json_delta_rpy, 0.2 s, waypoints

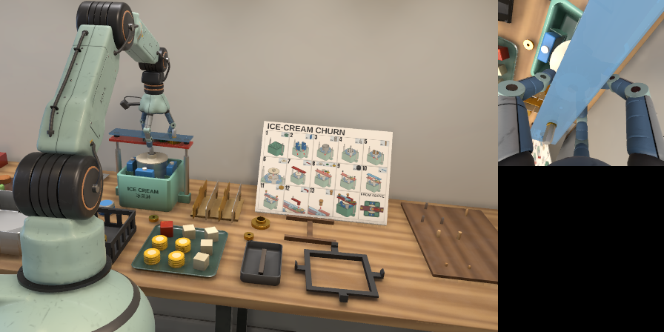R 569 -72 210, 0 1 -100, 98 -20 0, 57, tips 0 -47 147, 25 17 146, -27 17 145. Base. Camera -745 -293 679, 92 -6 -39, -4 -100 5

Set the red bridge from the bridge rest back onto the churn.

{"arm": {"position": {"x": -0.8, "y": -0.6, "z": -3.0}, "rotation": {"roll": 0.0, "pitch": 0.1, "yaw": 0.0}, "grip": 0.30, "thumb": {"thumb_x": 0.0, "thumb_y": 19.7, "thumb_z": -3.2}, "index": {"index_x": -1.3, "index_y": -11.7, "index_z": -2.2}, "middle": {"middle_x": 1.4, "middle_y": -12.0, "middle_z": -2.2}}, "base": {"forward": 0.1, "left": -0.1, "turn_left": 0.0}}
